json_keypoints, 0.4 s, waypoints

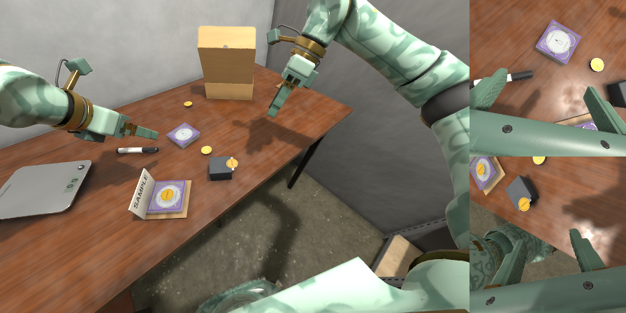R 533 -229 177, -10 45 -89, 79 -51 -35, 58. L 597 129 147, 46 -37 -81, -63 -78 0, 104. Base. Camera 228 -23 424, 59 -19 -79, -31 -95 0
{"right": {"points": [545.3, -283.2, 282.9, 502.8, -208.9, 190.2, 563.9, -248.4, 163.1]}, "left": {"points": [542.3, 172.9, 244.6, 558.4, 80.7, 147.3, 636.2, 177.0, 147.6]}, "base": [0.0, 0.0, 0.000]}

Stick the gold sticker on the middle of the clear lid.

{"right": {"points": [545.9, -282.8, 282.6, 503.3, -208.5, 190.0, 564.4, -248.0, 162.8]}, "left": {"points": [543.0, 173.2, 244.0, 559.0, 80.9, 146.7, 636.8, 177.3, 147.0]}, "base": [22.8, -70.4, 0.231]}
